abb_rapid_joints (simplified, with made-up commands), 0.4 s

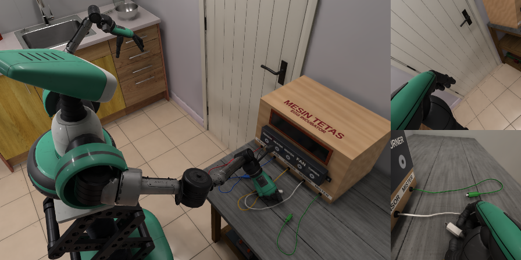R joints 76 19 -94 47 -147 78 -23, 686 -278 -3, 52 -8 -85, -15 -99 0, 13, tips 18 27 106, 18 67 107, 6 44 74, -10 40 66, -22 39 60. L joints -32 70 85 120 90 -98 10, 345 466 382, 0 0 -100, -100 0 0, 96, tips 15 12 123, 21 -106 124, 4 -106 125, -13 -107 122, -28 -104 102. Torso joints 220. Base. Camera 128 -778 1043, 28 66 -69, 90 -43 -5
T_ROB_R: MoveAbsJ [75.8,18.7,-94.5,47.1,-147.0,77.7,-23.4], v10, fine, tool0;
T_ROB_R: g_MoveTo 13.1;
T_ROB_R: Set_thumb [17.8,27.2,106.3];
T_ROB_R: Set_index [17.6,66.8,107.4];
T_ROB_R: Set_middle [5.8,43.7,74.3];
T_ROB_R: Set_ring [-10.1,39.8,66.0];
T_ROB_R: Set_little [-21.6,39.1,60.0];
T_ROB_L: MoveAbsJ [-31.9,69.8,85.1,119.6,89.7,-97.9,9.6], v10, fine, tool0;
T_ROB_L: g_MoveTo 96.0;
T_ROB_L: Set_thumb [15.0,12.0,123.1];
T_ROB_L: Set_index [21.1,-105.7,124.2];
T_ROB_L: Set_middle [4.0,-106.2,125.3];
T_ROB_L: Set_ring [-12.5,-106.9,121.5];
T_ROB_L: Set_little [-28.1,-104.4,102.2];
Set_torso [219.7];
Set_base [0.0,0.0,0.0];

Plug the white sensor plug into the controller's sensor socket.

T_ROB_R: MoveAbsJ [75.7,18.1,-94.5,45.9,-146.9,77.3,-23.7], v20, fine, tool0;
T_ROB_R: g_MoveTo 4.6;
T_ROB_R: Set_thumb [17.8,32.2,106.3];
T_ROB_R: Set_index [17.7,58.7,107.5];
T_ROB_R: Set_middle [5.7,43.7,74.3];
T_ROB_R: Set_ring [-10.2,39.8,65.9];
T_ROB_R: Set_little [-20.9,39.1,59.4];
T_ROB_L: MoveAbsJ [-31.9,69.9,85.1,119.6,89.7,-97.8,9.6], v10, fine, tool0;
Set_base [0.1,0.0,0.0];
